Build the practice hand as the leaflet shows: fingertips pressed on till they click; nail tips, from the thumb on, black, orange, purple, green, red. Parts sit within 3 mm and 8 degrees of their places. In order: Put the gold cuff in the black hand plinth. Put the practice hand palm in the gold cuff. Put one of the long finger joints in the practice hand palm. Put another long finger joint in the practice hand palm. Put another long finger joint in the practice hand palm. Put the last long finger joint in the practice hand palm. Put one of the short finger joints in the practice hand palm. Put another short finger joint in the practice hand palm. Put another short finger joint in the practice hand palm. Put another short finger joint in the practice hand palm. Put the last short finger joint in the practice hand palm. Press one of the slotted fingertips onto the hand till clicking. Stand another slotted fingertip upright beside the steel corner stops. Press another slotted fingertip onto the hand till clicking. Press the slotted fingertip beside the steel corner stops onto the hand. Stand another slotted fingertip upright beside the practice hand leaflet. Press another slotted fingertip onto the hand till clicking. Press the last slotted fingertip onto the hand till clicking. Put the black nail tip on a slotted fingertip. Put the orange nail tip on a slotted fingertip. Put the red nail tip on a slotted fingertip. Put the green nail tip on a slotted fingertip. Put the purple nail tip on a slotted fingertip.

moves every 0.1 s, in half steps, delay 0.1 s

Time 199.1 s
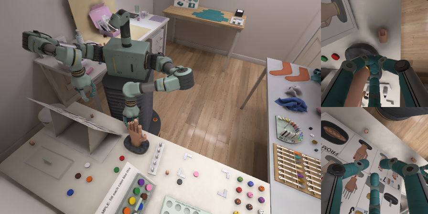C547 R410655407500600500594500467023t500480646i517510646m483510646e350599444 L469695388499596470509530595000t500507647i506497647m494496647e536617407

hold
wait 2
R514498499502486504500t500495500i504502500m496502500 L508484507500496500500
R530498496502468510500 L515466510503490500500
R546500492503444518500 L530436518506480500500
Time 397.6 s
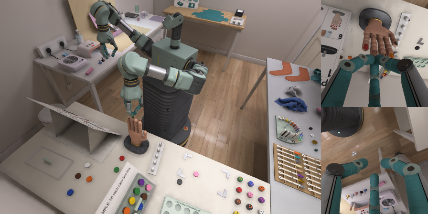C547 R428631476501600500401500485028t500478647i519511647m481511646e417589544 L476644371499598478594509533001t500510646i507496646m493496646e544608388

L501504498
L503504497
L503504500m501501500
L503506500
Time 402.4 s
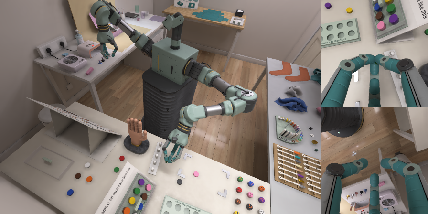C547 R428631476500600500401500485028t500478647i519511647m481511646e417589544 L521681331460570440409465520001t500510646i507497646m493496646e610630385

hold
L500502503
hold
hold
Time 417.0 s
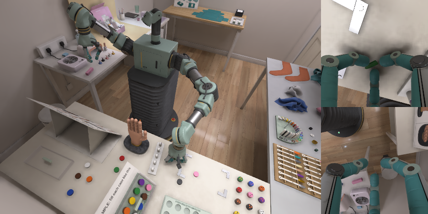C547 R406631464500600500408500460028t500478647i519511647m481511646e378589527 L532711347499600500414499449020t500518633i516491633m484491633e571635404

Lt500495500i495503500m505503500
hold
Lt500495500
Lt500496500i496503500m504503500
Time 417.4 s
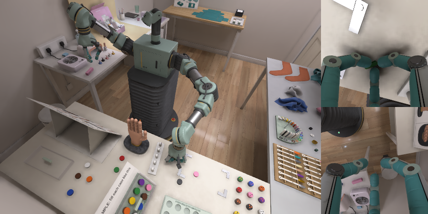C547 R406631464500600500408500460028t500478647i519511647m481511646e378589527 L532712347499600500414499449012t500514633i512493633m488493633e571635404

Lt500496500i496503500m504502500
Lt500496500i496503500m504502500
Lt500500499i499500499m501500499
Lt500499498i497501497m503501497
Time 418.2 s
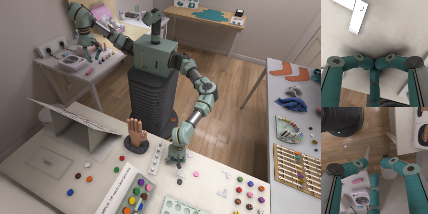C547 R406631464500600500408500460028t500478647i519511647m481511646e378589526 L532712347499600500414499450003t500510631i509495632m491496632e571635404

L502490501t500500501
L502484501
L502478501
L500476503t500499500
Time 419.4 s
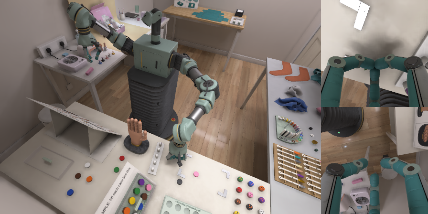C547 R406631464500600500408500460028t500478647i519511647m481511646e378589527 L533705347499600500414499449001t500509632i507496631m493496632e572632405

hold
hold
hold
hold
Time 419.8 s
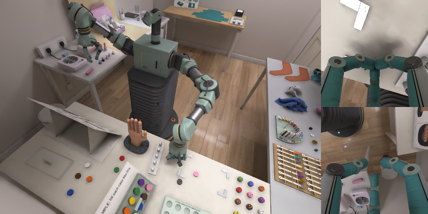C547 R406631464500600500408500460028t500478647i519511647m481511646e378589527 L532705347499600500414499449001t500509632i507496631m493496632e572632405

hold
hold
hold
hold
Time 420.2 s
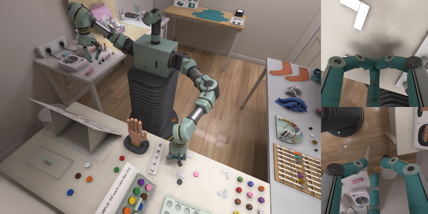C547 R406631464500600500408500460028t500478647i519511647m481511646e378589527 L532705347499600500414499450001t500509632i507496631m493496632e572632405

hold
hold
hold
hold
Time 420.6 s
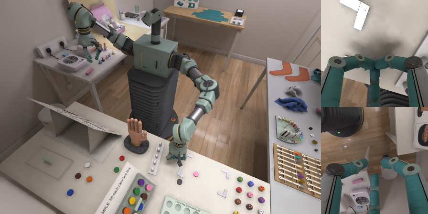C547 R406631464500600500408500460028t500478647i519511647m481511646e378589527 L532705347499600500414499450001t500509632i507496631m493496632e572632405

hold
hold
hold
hold
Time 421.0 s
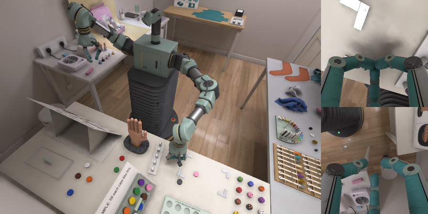C547 R406631464500600500408500460028t500478647i519511647m481511646e378589527 L532705347499600500414499450001t500509632i507496631m493496632e572632405

hold
hold
hold
hold
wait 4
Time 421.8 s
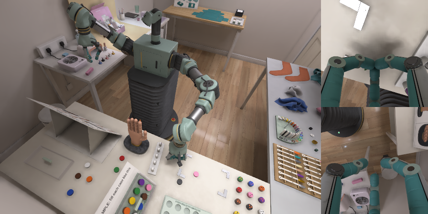C547 R406631464500600500408500460028t500478647i519511647m481511646e378589527 L532705347499600500414499450001t500509632i507496631m493496632e572632405

hold
hold
L514496502500496500500
L534494500500492500500t500498501i501499501m502501501
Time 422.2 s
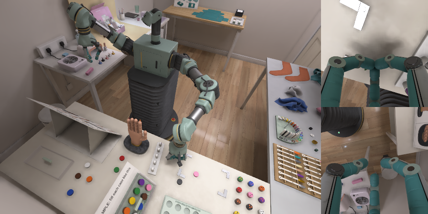C547 R406631464500600500408500460028t500478647i519511647m481511646e378589527 L532705347499600500414499450001t500509632i507496631m493496632e572632405

L562492498500482500500t500496501m503501501
L584490498500474500500m504502501
L598490497500466500500t500499499i497501499m502501498
L602490498501460498500t500498498i495503498m504503497
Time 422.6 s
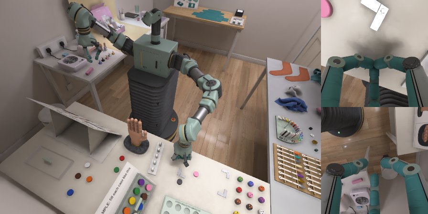C547 R406631464501600500408500460028t500478647i519511647m481511646e378589527 L540704346499600500418499443000t500507634i509495633m494496634e577632406

L602492498501458498500t500497498
L602490498501458498500t500497498
L602492498500458500500
L602492498500458500500
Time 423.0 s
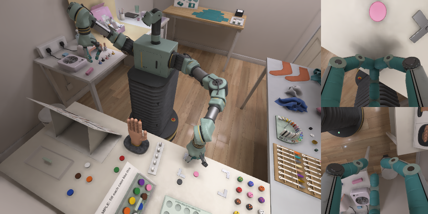C547 R406631464500600500408500460028t500478647i519511647m481511646e378589527 L557703345500600500433500426000t500507633i507496633m494496634e585632409

L602500498498460499500
L599506498498464499500
L577516500500472500500
L552522500500482500500
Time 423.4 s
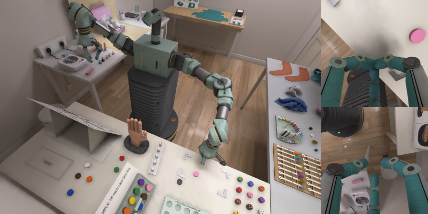C547 R406631464500600500408500460028t500478647i519511647m481511646e378589527 L574703345500600500452500412000t500507633i507496633m494496634e592633413

L526516501500490500500
hold
hold
hold
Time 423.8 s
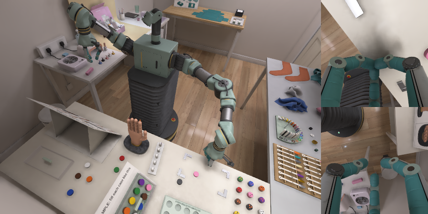C547 R406631464500600500408500460028t500478647i519511647m481511646e378589526 L581707344500600500459500409000t500507633i507496633m494496634e594636413

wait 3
L497496503
hold
hold
L496500502
L496506499
L496512499
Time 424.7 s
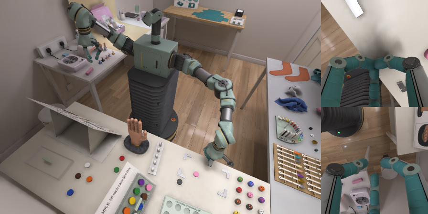C547 R406631464500600500408500460028t500478647i519511647m481511646e378589526 L580707344500600500459500409000t500507633i507496633m494496634e594636413

L498514499
L497514500
L499512502
L497510503
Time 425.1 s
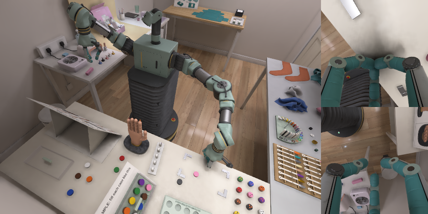C547 R406631464500600500408500460028t500478647i519511647m481511646e378589526 L580710344500600500459500409000t500507633i507496633m494496634e593637412

L500510503
hold
Lt500498499m503502498
L503508503501500498500t500499500i499501500m501501500
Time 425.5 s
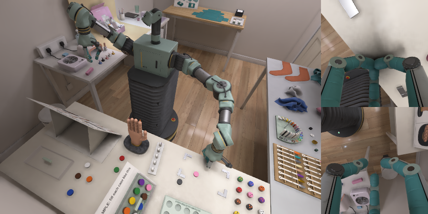C547 R406631464501600500408500460028t500478647i519511647m481511646e378589526 L579710344500600500459499409000t500507633i507496632m494496633e592638412

Lt500501500i501500500m499500500
Lt500503500i502499500m498499500
Lt500504500i504498500m497498500
Lt500505501i505497501m495497502
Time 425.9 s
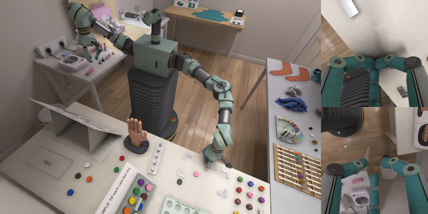C547 R406631464501600500408500460028t500478647i519511647m481511646e378589526 L580711344500600500459500409001t500509632i507496631m493496631e592638412

Lt500509500i510494502m488494502
Lt500508500i507496501m487493503
Lm486493503
Li502499500m496498501
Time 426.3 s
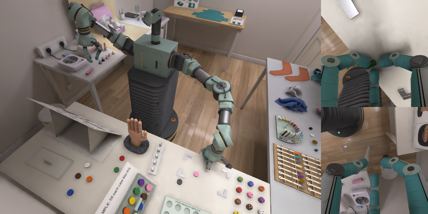C547 R406631464500600500408500460028t500478647i519511647m481511646e378589526 L580712344500600500459500409019t500517632i515491632m484490632e592638412

hold
L500494503
L500488503m502501500
L499480502
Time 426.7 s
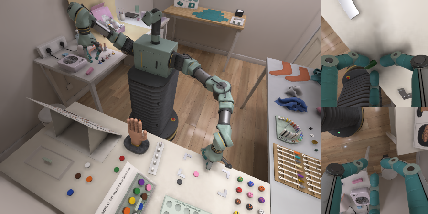C547 R406631464500600500408500460028t500478647i519511647m481511646e378589526 L580711344500600500459500409023t500519632i516491632m482489633e592638412

L499472502
L497462503
L497454503
L499450504
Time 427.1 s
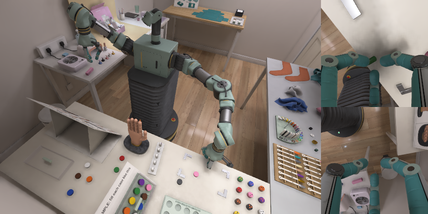C547 R406631464500600500408500460028t500478647i519511647m481511646e378589526 L580707344500600500459500409022t500519633i516491632m483490632e592637412

L500452503
L500466503
hold
hold
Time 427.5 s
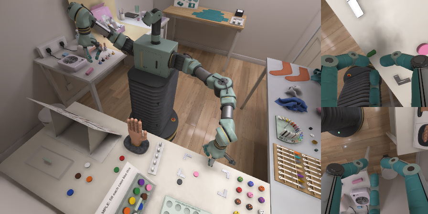C547 R406631464500600500408500460028t500478647i519511647m481511646e378589526 L580701344500600500459500409022t500519633i516491632m483490632e592633413

L500494503
hold
hold
hold
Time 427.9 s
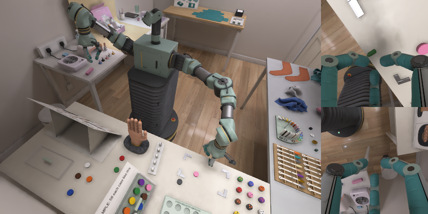C547 R406631464500600500408500460028t500478647i519511647m481511646e378589526 L580701344500600500459500409022t500519633i516491632m483490632e592633413

L500510506500494500500
L502524507499488502500
L502538507500488500500
L502544504
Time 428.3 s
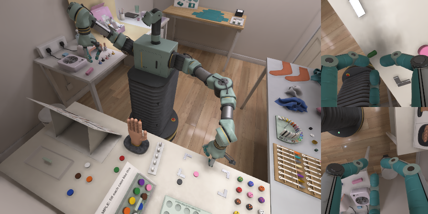C547 R406631464500600500408500460028t500478647i519511647m481511646e378589526 L580703344500600500463500407022t500519633i516491632m483490632e593634413

L500540503
L500534503
L500522503
L499514504
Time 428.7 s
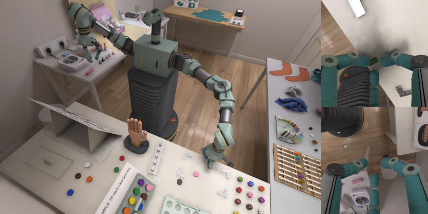C547 R406631464500600500408500460028t500478647i519511647m481511646e378589526 L580710344500600501465501406022t500519633i516491632m483490632e593637413

L500506506
L501502508
L504498511
L502498513
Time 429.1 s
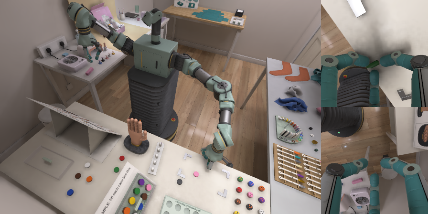C547 R406631464500600500408500460028t500478647i519511647m481511646e378589526 L581712345500600500465500406022t500519632i516491632m483490632e593638413

L504498514
L502498513
L502496513
L504496511
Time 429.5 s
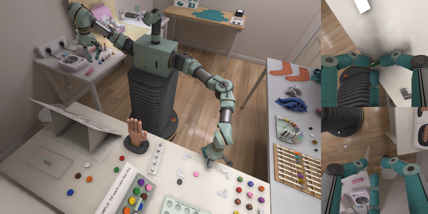C547 R406631464500600500408500460028t500478647i519511647m481511646e378589526 L581712346500600500465500406022t500519632i516491632m483490632e595638414

hold
hold
hold
L497496500
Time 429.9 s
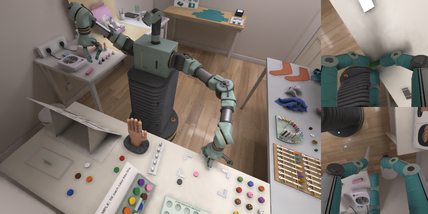C547 R406631464500600500408500460028t500478647i519511647m481511646e378589526 L582712347500600500465500406022t500519632i516491632m483490632e597638415

L497494500
L497488500
L499480502
L500472503
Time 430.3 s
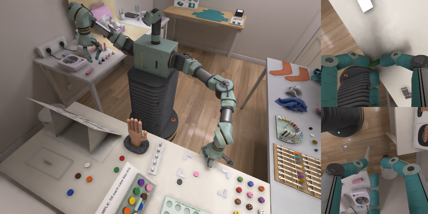C547 R406631464500600500408500460028t500478647i519511647m481511646e378589526 L581711347500600501465501406022t500519633i516491632m483490632e596638415

L500462503
L500454503
L500450503
L500452503
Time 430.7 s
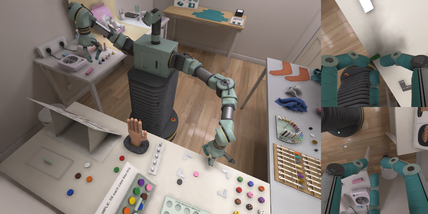C547 R406631464500600500408500460028t500478647i519511647m481511646e378589526 L582705347500600500465500406022t500519633i516491632m483490632e596636415

L497466503
L497480503
hold
hold
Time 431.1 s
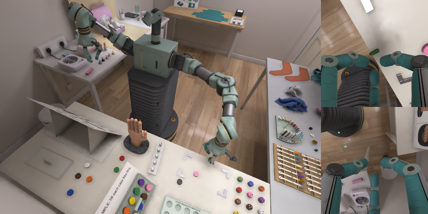C547 R406631464500600500408500460028t500478647i519511647m481511646e378589526 L581701347500600500465500406022t500519633i516491632m483490632e596633415

L500496503
hold
hold
L499508502497500500500
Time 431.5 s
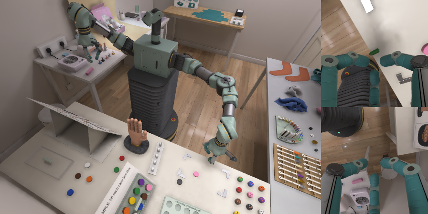C547 R406631464500600500408500460028t500478647i519511647m481511646e378589526 L581700347500600501465501406022t500519633i516491632m483490632e596633415

L499522502
L499536502
L497544503
L497540503
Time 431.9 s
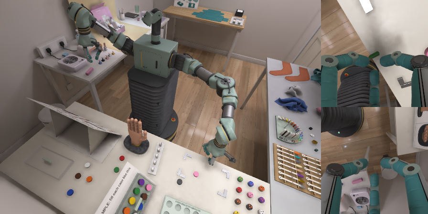C547 R406631464500600500408500460028t500478647i519511647m481511646e378589526 L581705347500600499465500406022t500519633i516491632m483490632e597634415

L499534504
L500524503
L500516503
L499508504
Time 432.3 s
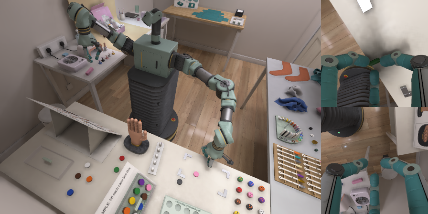C547 R406631464500600500408500460028t500478647i519511647m481511646e378589526 L581711347500600499465500406022t500519633i516491632m483490632e597638415

L501502508
L502498510
L504498511
hold
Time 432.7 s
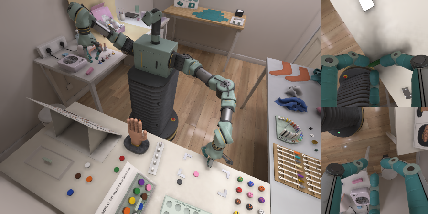C547 R406631464500600500408500460028t500478647i519511647m481511646e378589526 L581712348500600499465499406022t500519632i516491632m483490632e597638415

hold
hold
L499496502
L499494502
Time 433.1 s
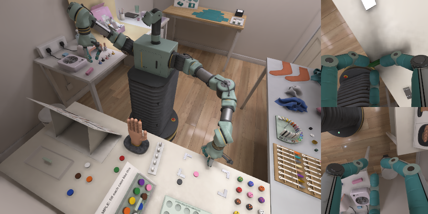C547 R406631464500600500408500460028t500478647i519511647m481511646e378589526 L582712348500600499465499406022t500519632i516491632m483490632e598638416

L499488502
L499480502
L499472502
L499464502
